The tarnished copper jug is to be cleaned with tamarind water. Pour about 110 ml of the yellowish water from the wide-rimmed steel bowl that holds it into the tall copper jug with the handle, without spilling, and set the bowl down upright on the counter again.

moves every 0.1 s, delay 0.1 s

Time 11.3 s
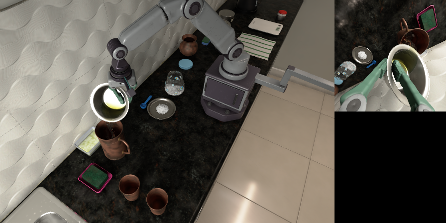C549 R462649388498600507402499479006

R499499496508500499500
R498499495508500499500
R499499495507500498500
R499499496506500499500
R500498497504500500500
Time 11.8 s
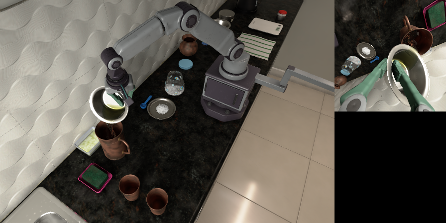C549 R461649385501598520402505479006

R500498499502500500500
hold
R500500500
hold
hold
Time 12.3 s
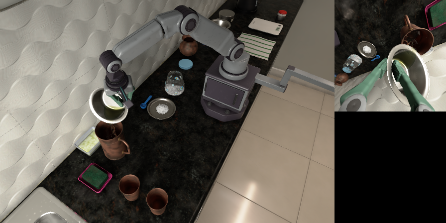C549 R461649385501597523402506479006

hold
hold
hold
hold
hold
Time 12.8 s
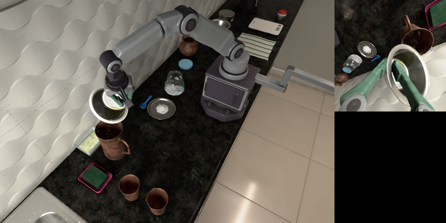C549 R461649385501597523402506479006

hold
hold
hold
hold
hold
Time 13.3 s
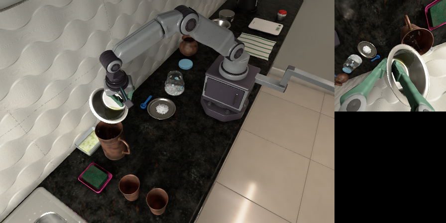C549 R461649385501597523402506479006

hold
hold
hold
hold
R500500501498500500500
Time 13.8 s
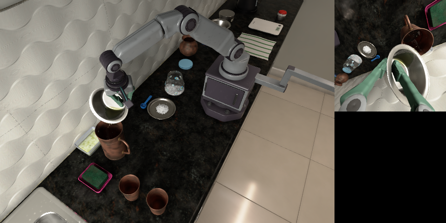C549 R461649385501597523402506479006

R500501503495500501500
R501501506491500502500
R501500507488500503500
R501500508485500504500
R501501509484500504500
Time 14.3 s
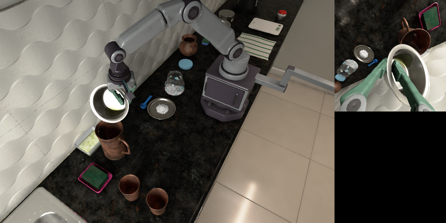C549 R461650388497600504402498478006

R502501509483500503500
R502501508482499503500
R501501507482499504500
R501501507482500504500
R502502509483500503500
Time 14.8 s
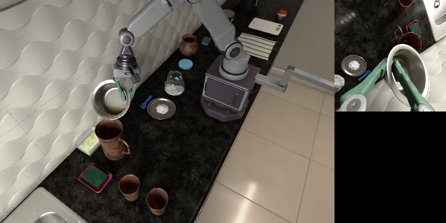C549 R462651392491595469403484481006

R503502511484500503500
R504501513485500503500
R509500512485499503500
R524501498487496502500
R539503483489493501500
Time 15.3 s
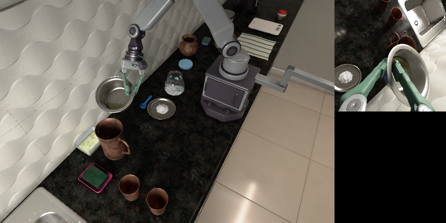C549 R468652397487581443404475486006

R545505474490491500500
R544507472490490500500
R543509472490488500500
R543512473490486499500
R544516474491485499500
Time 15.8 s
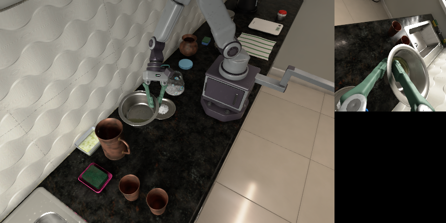C549 R493656383501569428408472472006

R544519476492485500500
R544521481493484500500
R544523485495484500500
R544526489496485501500
R543529493496486501500
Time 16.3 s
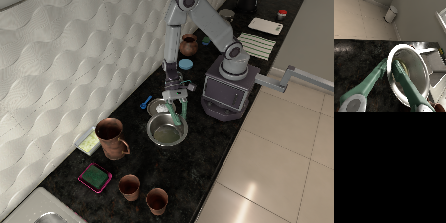C549 R517669373523560424420467450006

R541531497497486500500
R538534499499486500500
R533537500500488501500
R526538501500490501500
R517534501500492500500
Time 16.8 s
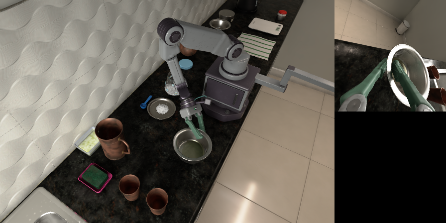C549 R537688372540558429433466434006

R510529501500494500500
R504522501
R501516500501499501500
R500511500
R500508500
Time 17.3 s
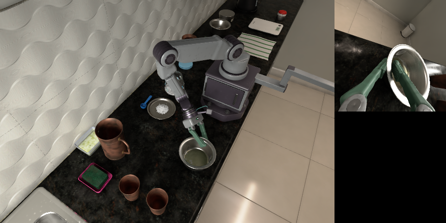C549 R540700372544559432437466430006

R500504500
R500501500499500500500
hold
R500500500
hold
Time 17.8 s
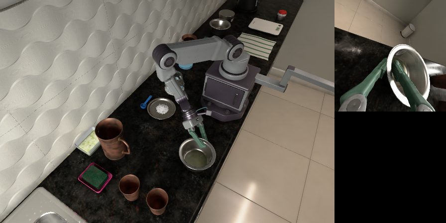C549 R540701372544558432437466430006

hold
hold
hold
hold
hold
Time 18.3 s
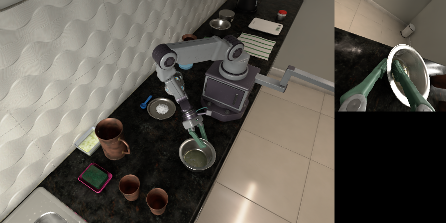C549 R540701372544558432437466430006

hold
hold
hold
hold
hold
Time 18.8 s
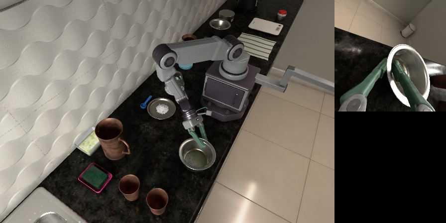C549 R540701372544558432437466430006

R500500500500500500540
R500500500500500500540
R500500500500500500540
R500500500500500500537
hold
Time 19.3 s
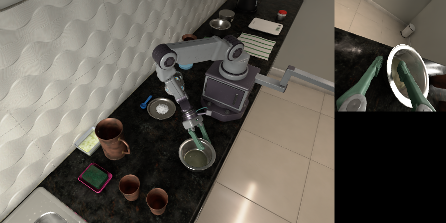C549 R540701372544558432437466430055

hold
hold
hold
hold
R499497501
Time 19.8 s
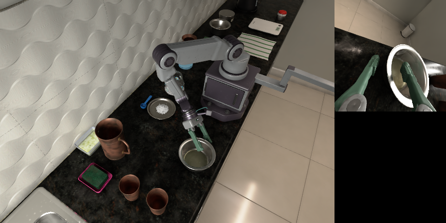C549 R540701372544558432437466430055

R498492503
R497486505
R496481507
R495474509
R493468511
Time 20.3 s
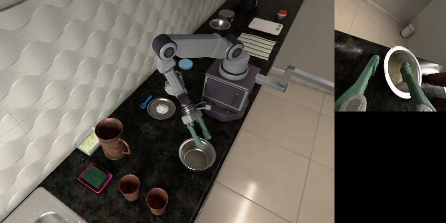C549 R538692376544558432437466430055

R493465512
R493463512500499500500
R494465510
R495471509
R496478507
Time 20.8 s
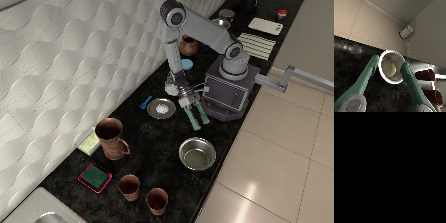C549 R534673382544559432438466430055

R497485504
R499491502
hold
hold
hold
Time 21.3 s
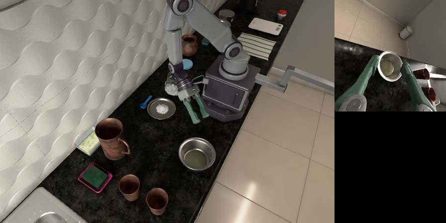C549 R533668383545558432438466430055

hold
hold
hold
hold
hold
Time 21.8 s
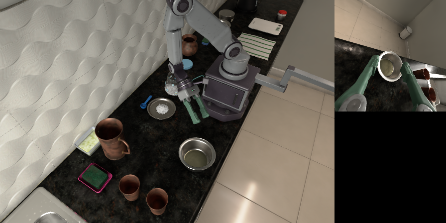C549 R533668383545558432438466430055

hold
hold
hold
hold
hold
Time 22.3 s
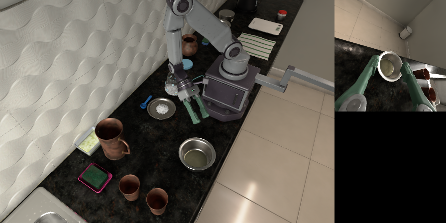C549 R533668383545558432438466430055

hold
hold
hold
hold
hold
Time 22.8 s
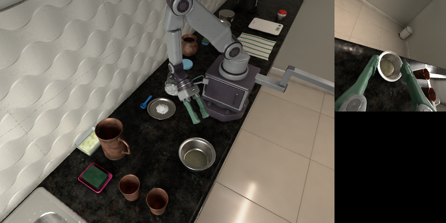C549 R533668383545558432438466430055

done
